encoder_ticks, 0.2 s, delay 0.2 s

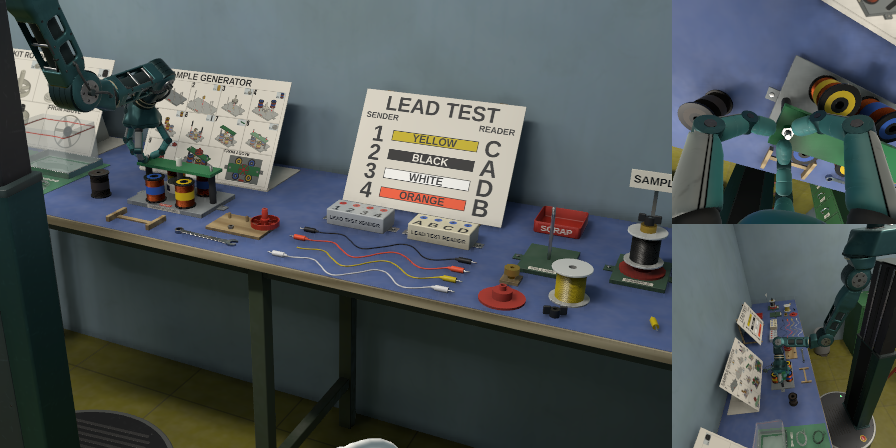R joints 12 14 79 40 -91 93, 468 -9 98, 1 0 -100, -23 -97 0, 21, tips 0 -19 137, 16 9 136, -16 9 137. Torso joints 835. Base. Camera -1324 -1158 791, 87 30 -39, 33 -94 0
2184,2210,2948,2503,1007,3107,21,0,-19,137,16,9,136,-16,9,137,835,0,0,2048

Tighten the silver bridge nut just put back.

2185,2208,2951,2502,1006,3108,10,0,-14,137,12,7,136,-11,6,137,835,0,0,2048
